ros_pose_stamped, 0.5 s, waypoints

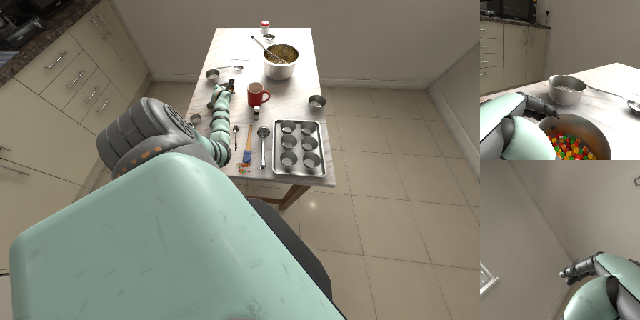R 495 54 1396, 50 83 -25, 85 -53 -8, 81, tips 13 -10 103, 18 89 104, 3 90 105. L 437 685 836, 77 25 -59, 31 -95 1, 76, tips 12 7 104, 18 -83 105, 4 -81 106. Head 52 60. Camera 66 53 1417, 25 39 -89, 78 -62 -5
right_pose: {position: {x: 0.4951, y: 0.0538, z: 1.3960}, orientation: {x: -0.704, y: -0.363, z: -0.519, w: 0.323}}
right_gripper: {position: 0.0806}
right_thumb: {thumb_x: 0.0126, thumb_y: -0.0103, thumb_z: 0.1033}
right_index: {index_x: 0.0178, index_y: 0.0890, index_z: 0.1043}
right_middle: {middle_x: 0.0034, middle_y: 0.0896, middle_z: 0.1053}
left_pose: {position: {x: 0.4366, y: 0.6849, z: 0.8361}, orientation: {x: -0.879, y: -0.144, z: -0.449, w: 0.066}}
left_gripper: {position: 0.0760}
left_thumb: {thumb_x: 0.0116, thumb_y: 0.0067, thumb_z: 0.1043}
left_index: {index_x: 0.0182, index_y: -0.0834, index_z: 0.1047}
left_middle: {middle_x: 0.0036, middle_y: -0.0805, middle_z: 0.1056}
head: {pan: 0.900, tilt: 1.052}

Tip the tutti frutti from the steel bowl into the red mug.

right_pose: {position: {x: 0.4951, y: 0.0540, z: 1.3958}, orientation: {x: -0.704, y: -0.362, z: -0.519, w: 0.323}}
left_pose: {position: {x: 0.4288, y: 0.6736, z: 0.8670}, orientation: {x: -0.879, y: -0.141, z: -0.450, w: 0.067}}
left_gripper: {position: 0.0614}
left_thumb: {thumb_x: 0.0130, thumb_y: -0.0152, thumb_z: 0.1075}
left_index: {index_x: 0.0178, index_y: -0.0673, index_z: 0.1061}
left_middle: {middle_x: 0.0036, middle_y: -0.0732, middle_z: 0.1056}
head: {pan: 0.899, tilt: 1.050}
